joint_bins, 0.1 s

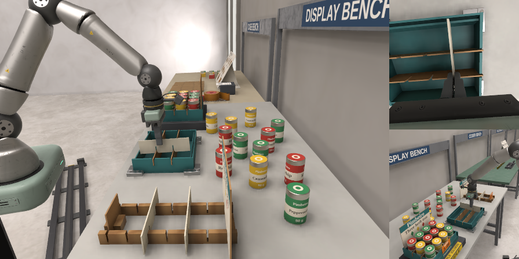R joints -35 29 -43 114 27 45 -8, 506 1 89, 4 -1 -100, -26 -97 0, 2. Torso joints 479. Base. Camera 467 -835 449, 18 91 -36, 98 -21 -5

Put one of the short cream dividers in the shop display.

129 129 129 127 129 129 127 0 128 128 128 128
